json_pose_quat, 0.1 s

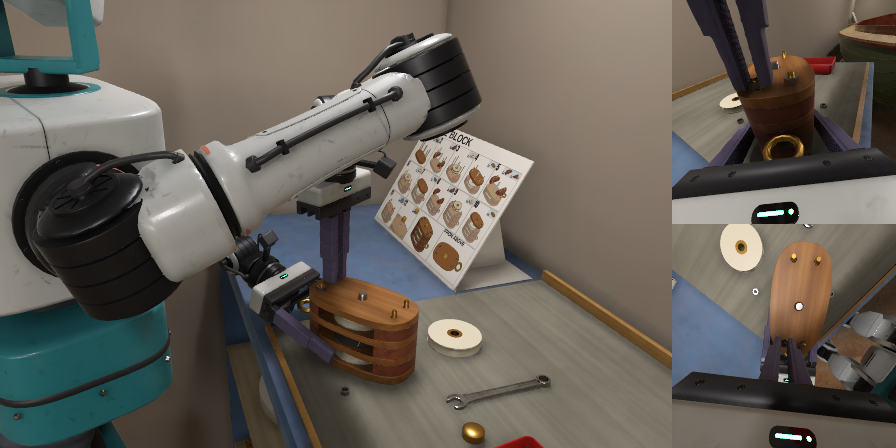R 445 -15 134, 0 0 -100, -97 -22 0, 12. L 438 -59 34, 25 -92 -31, -97 -26 0, 98. Base. Camera -59 -652 552, 58 72 -38, 79 -62 1
{"right": {"position": [0.445, -0.015, 0.134], "rotation": [0.001, -0.782, 0.623, 0.000], "gripper": 0.012}, "left": {"position": [0.438, -0.059, 0.034], "rotation": [0.357, 0.643, -0.491, 0.467], "gripper": 0.098}, "base": [0.000, 0.000, 0.000]}

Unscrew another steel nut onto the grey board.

{"right": {"position": [0.446, -0.015, 0.134], "rotation": [0.001, -0.793, 0.609, 0.000], "gripper": 0.000}, "left": {"rotation": [0.356, 0.643, -0.491, 0.467], "gripper": 0.088}}
